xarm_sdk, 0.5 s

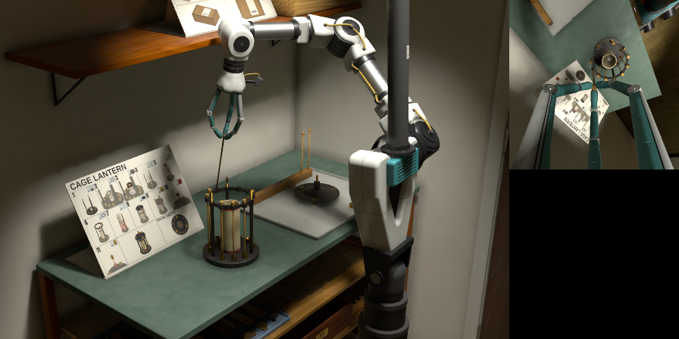R 527 67 384, 17 3 -99, -43 90 -5, 7, tips 0 -10 199, 9 5 199, -8 5 199. Base. Camera -777 1592 1108, 57 -73 -38, -79 -61 0
arm.set_servo_cartesian([526.7, 67.2, 384.1, -177.2, 9.3, -154.3])
arm.set_gripper_position(32)
arm.move_thumb(0.0, -9.9, 198.5)
arm.move_index(8.8, 4.6, 199.0)
arm.move_middle(-7.9, 4.8, 198.9)
base.move(0.0, 0.0, 0.0)

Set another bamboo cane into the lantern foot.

arm.set_servo_cartesian([537.6, 67.8, 326.7, -177.5, 8.2, -154.4])
arm.set_gripper_position(0)
arm.move_thumb(0.0, 2.0, 194.4)
arm.move_index(-7.5, -5.9, 191.1)
arm.move_middle(8.1, -4.7, 191.6)
base.move(0.0, -0.2, 0.0)
